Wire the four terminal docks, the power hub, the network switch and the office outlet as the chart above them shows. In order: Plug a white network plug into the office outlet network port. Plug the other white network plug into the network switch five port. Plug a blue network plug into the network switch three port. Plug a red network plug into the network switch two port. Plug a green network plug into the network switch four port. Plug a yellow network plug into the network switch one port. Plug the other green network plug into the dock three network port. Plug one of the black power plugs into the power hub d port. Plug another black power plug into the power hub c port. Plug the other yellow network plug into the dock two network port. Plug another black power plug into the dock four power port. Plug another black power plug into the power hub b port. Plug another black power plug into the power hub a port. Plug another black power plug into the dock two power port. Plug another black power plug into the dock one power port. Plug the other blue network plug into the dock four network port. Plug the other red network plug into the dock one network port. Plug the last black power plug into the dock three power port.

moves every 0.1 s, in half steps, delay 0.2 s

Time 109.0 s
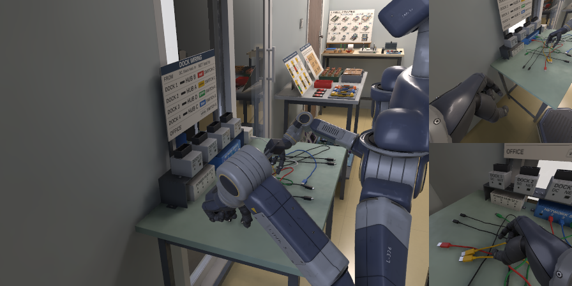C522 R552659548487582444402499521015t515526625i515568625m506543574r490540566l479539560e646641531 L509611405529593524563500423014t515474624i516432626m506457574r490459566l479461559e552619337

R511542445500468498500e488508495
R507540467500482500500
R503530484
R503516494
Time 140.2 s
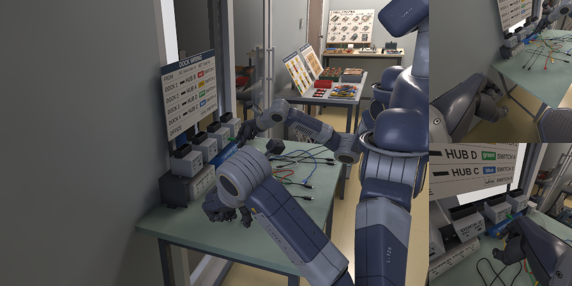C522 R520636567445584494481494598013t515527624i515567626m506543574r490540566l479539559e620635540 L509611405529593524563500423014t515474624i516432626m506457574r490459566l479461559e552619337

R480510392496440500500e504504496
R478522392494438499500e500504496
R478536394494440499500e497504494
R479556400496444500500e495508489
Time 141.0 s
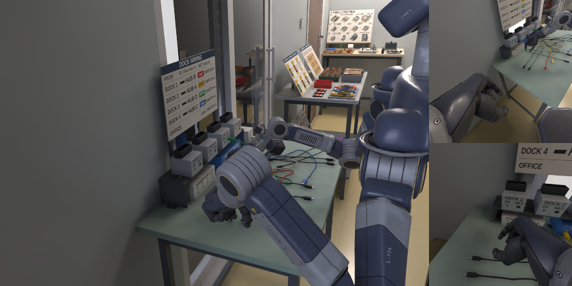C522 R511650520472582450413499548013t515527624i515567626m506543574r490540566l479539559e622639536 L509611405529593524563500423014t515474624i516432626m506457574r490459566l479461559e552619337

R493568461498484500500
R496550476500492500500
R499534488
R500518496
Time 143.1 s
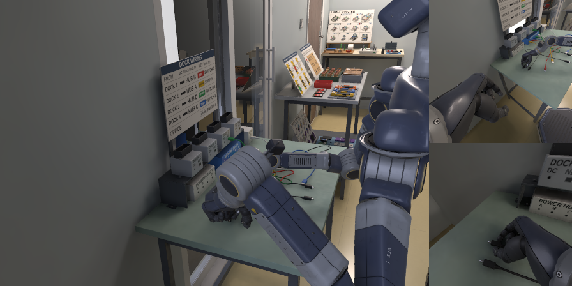C522 R507675504481582446405500533005t516532624i516561626m506543574r490540566l479539559e620645528 L509611405529593524563500423014t515474624i516432626m506457574r490459566l479461559e552619337

Rt499507498i501493498m500500499
Rt501517494i503484493m500500497r500500498l500500498
Rt502527488i505475487r500500497
Rt502529487i505474486m500500497l500500497
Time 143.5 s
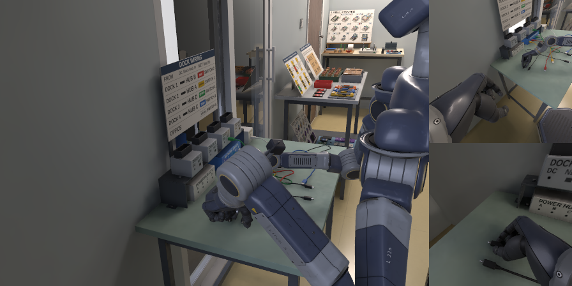C522 R507675504481582445405500533002t516533625i516557626m506543574r490540566l479539559e620645528 L509611405529593524563500423014t515474624i516432626m506457574r490459566l479461559e552619337

Rt502530487i505473486m500500497r500500497
Rt502529488m500500497r500500497l501501498
Rm500500497r500500497l501501498
Rm500500497r500500497l500501498
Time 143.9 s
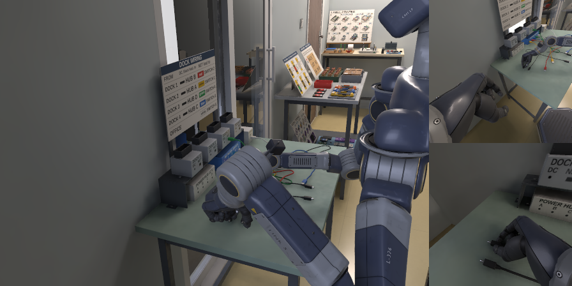C522 R507676504482582445405500533000t517535624i517556625m506543570r490540563l479539556e620645528 L509611405529593524563500423014t515474624i516432626m506457574r490459566l479461559e552619337

R502500500
R502490502m500500497r500501497l500500498
R504476504500502500500
R503454512500512502500t501521492i503479491m500500497l500501498e501494510
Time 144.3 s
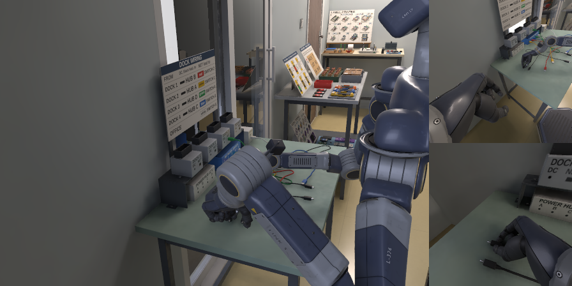C522 R507675504482582446405500533000t516535624i517556625m506544567r490540559l479541554e620645528 L509611405529593524563500423014t515474624i516432626m506457574r490459566l479461559e552619337

R504438524500522500500t500513495i501487495m500501498r499501499
R506434541500534500500l500501499
R507438553500546500500t501515495i502485494m500501499r500501499
R507452557500550500500t502519494i503482493r500502499
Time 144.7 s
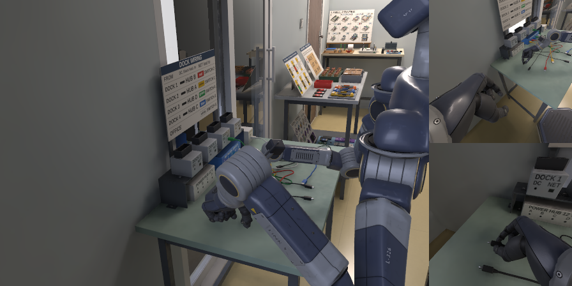C522 R507665508475582448410500544001t515535624i516556626m506544563r490541557l478542551e620644529 L509611405529593524563500423014t515474624i516432626m506457574r490459566l479461559e552619337

R505466557500552500500t503521492i504480491
R505478559500552500500t503524491i505477490
R505486557500552500500t503526489i505474488
R505492557500552500500t503529488i505472486e482498494
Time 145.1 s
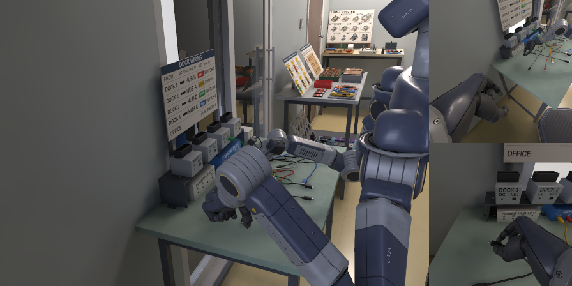C522 R508655521457582461433500575001t516535624i516556626m506545563r490543556l478542551e620646526 L509611405529593524563500423014t515474624i516432626m506457574r490459566l479461559e552619337

R505496555500552500500e478494500
R503500556502552500500i505472486
R503504556502552498500t503525490i504475488
R503510555500552500500t503522491i503477490
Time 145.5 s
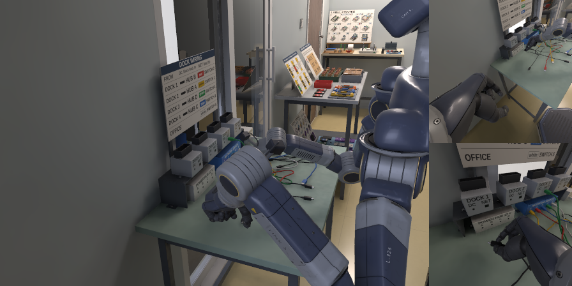C522 R508654535445582481468500595000t515535624i517556626m506545563r490543556l478542551e617646524 L509611405529593524563500423014t515474624i516432626m506457574r490459566l479461559e552619337

R503516555500550500500t502520493i503480492
R503524555500550500500t502513496i502486495
R501532554500550500500e459482506
R497542552500548500500e457480508
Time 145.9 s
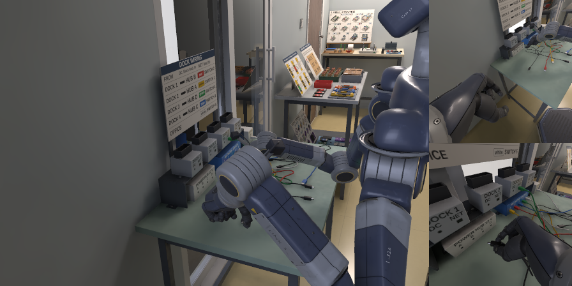C522 R508657548443582503506500600000t515535624i520556626m506545563r490543556l478542551e610645524 L509611405529593524563500423014t515474624i516432626m506457574r490459566l479461559e552619337

R491546551500542500500t503514495
R482542543500530500500t502516494i503485494
R475532534502520500500
R476520524500510500500t501518494i503482493
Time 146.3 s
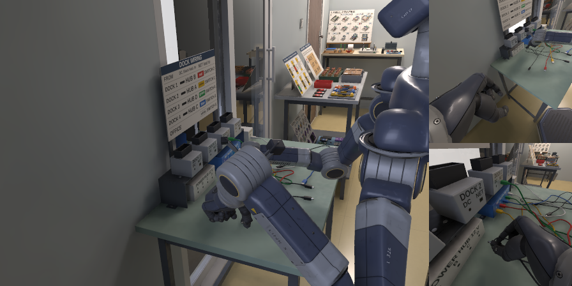C522 R506666560447582522539500592001t517535625i516556626m506545563r490543556l478542551e601641525 L509611405529593524563500423014t515474624i516432626m506457574r490459566l479461559e552619337

R481510514t501521492i503479491
R489504507500500500500t501519493i503481492
Rt501514496i503486495
Ri502486495
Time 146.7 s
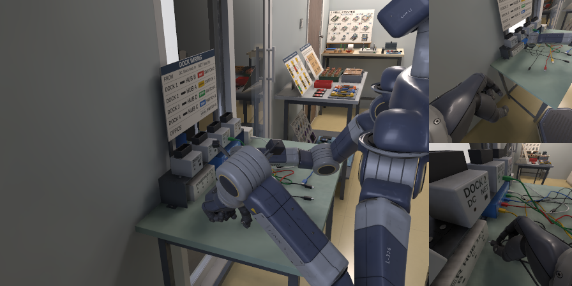C522 R501670565449582526545500589001t517535624i516556626m506545563r490543556l478542551e594637525 L509611405529593524563500423014t515474624i516432626m506457574r490459566l479461559e552619337

hold
hold
hold
hold
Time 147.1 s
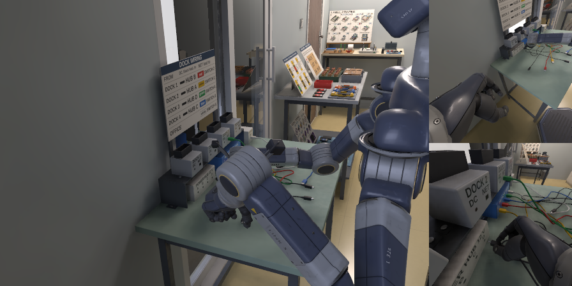C522 R501670565449582526545500589001t517535625i516557626m506545563r490543556l478542551e593637525 L509611405529593524563500423014t515474624i516432626m506457574r490459566l479461559e552619337

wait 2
R498498504
R491496507498500498500
R491496507
R494498503
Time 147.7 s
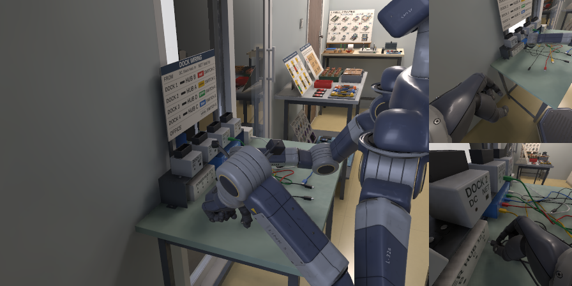C522 R501671565449582526545500589001t517535625i516557626m506545563r490543556l478542551e593637525 L509611405529593524563500423014t515474624i516432626m506457574r490459566l479461559e552619337

R494500501
R494498501
Rt501515495i502484494
Rt501518493i503481492
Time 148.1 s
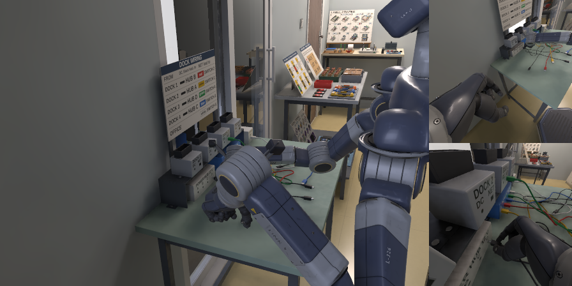C522 R499670566450583525545500589001t516535625i516557626m506545563r490543556l478542551e590635525 L509611405529593524563500423014t515474624i516432626m506457574r490459566l479461559e552619337

Rt502520492i504479490
Rt503523491i505476489
R498498500t503529487i506470485
R494498499t505539479i508461476
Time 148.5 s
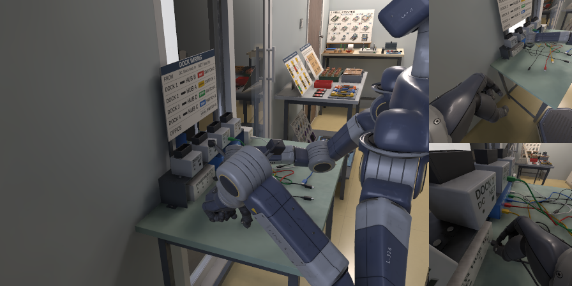C522 R498670566450583525545500589000t516535624i516556626m506545563r490543556l478542551e590634525 L509611405529593524563500423014t515474624i516432626m506457574r490459566l479461559e552619337

R490498497500502500500t505540477i509460474
R488498499
R488498499t505539478i509459473
R490500499500500502500
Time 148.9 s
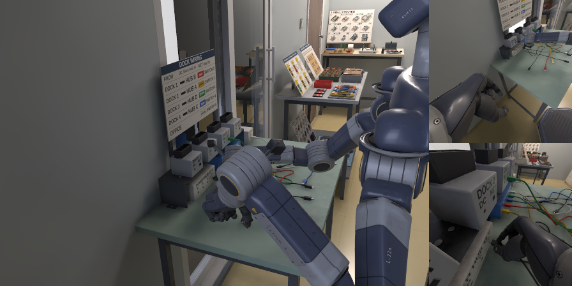C522 R498670566450583526546500589000t516537624i516557626m506545563r490543556l478542551e588634525 L509611405529593524563500423014t515474624i516432626m506457574r490459566l479461559e552619337

Rt506537480
R492498499
hold
hold
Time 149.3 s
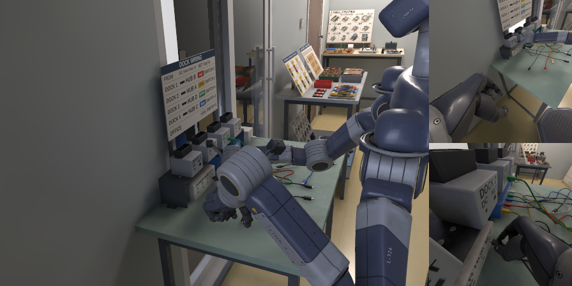C522 R497670566451583526547500588000t516538623i516558626m506545563r490543556l478542551e587633524 L509611405529593524563500423014t515474624i516432626m506457574r490459566l479461559e552619337

R492496503
R489496505t506536480i510456472
R488496505502500502500
R482498502502502502500
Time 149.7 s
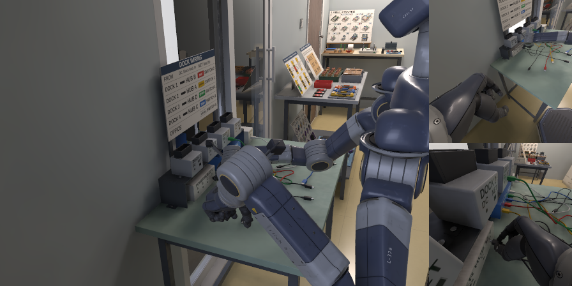C522 R497670566451583526547500588000t515539623i516558626m506545563r490543556l478542551e587633524 L509611405529593524563500423014t515474624i516432626m506457574r490459566l479461559e552619337

R478498502
R476498502500500502500
Rt507537478i510457473
hold
